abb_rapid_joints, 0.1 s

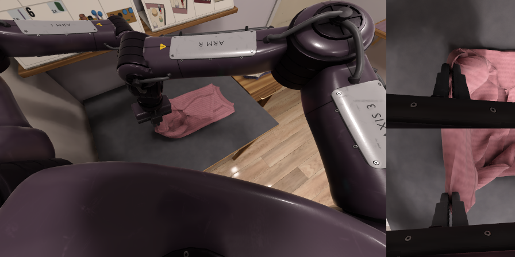R joints 104 -16 -97 85 -72 12 154, 345 206 212, 1 15 -99, 62 -77 -11, 4. L joints 111 51 -125 95 -70 -1 165, 533 343 159, 14 15 -98, 55 -84 -5, 4. Torso joints 767. Base. Head 11 62. Camera 119 17 659, 46 9 -88, 20 -98 0
T_ROB_R: MoveAbsJ [103.9,-15.9,-97.0,84.8,-72.0,11.6,154.4], vmax, fine, tool0;
T_ROB_R: g_MoveTo 4.1;
T_ROB_L: MoveAbsJ [110.7,51.0,-124.8,94.8,-70.3,-1.1,164.6], vmax, fine, tool0;
T_ROB_L: g_MoveTo 4.4;
Set_torso [766.9];
Set_base [0.0,0.0,0.0];
Set_head [11.4,61.9];

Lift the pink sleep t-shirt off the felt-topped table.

T_ROB_R: MoveAbsJ [103.7,-14.8,-97.0,85.4,-71.8,11.5,154.0], vmax, fine, tool0;
T_ROB_L: MoveAbsJ [110.4,49.8,-124.7,94.0,-70.4,-0.8,165.0], vmax, fine, tool0;
T_ROB_L: g_MoveTo 3.7;
Set_base [13.8,-17.1,0.1];
